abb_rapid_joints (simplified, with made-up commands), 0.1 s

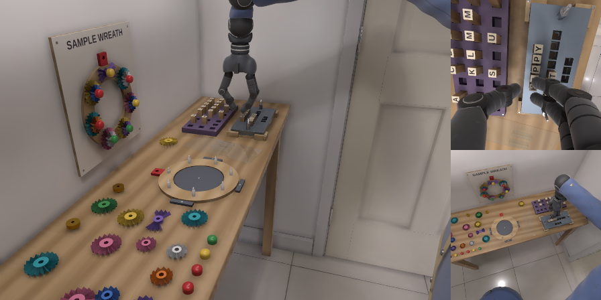R joints 119 46 -124 90 -77 19 -69, 827 -431 79, 1 0 -100, -94 -33 -1, 16, tips 0 -20 176, 15 19 178, -15 19 178. Torso joints 511. Base. Camera 218 540 478, 51 -74 -45, -83 -56 0
MoveAbsJ [118.8,46.2,-124.5,90.2,-76.8,18.6,-68.8], v10, fine, tool0;
g_MoveTo 16.3;
Set_thumb [0.0,-20.0,176.2];
Set_index [15.2,18.9,177.7];
Set_middle [-15.2,18.7,178.2];
Set_torso [510.6];
Set_base [0.0,0.0,0.0];

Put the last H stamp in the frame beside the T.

MoveAbsJ [117.3,41.4,-124.5,85.4,-75.8,20.6,-68.0], v300, fine, tool0;
g_MoveTo 16.5;
Set_thumb [0.0,-19.2,176.1];
Set_index [15.2,19.0,177.6];
Set_middle [-15.2,18.1,178.2];
Set_base [-0.1,-0.1,0.0];
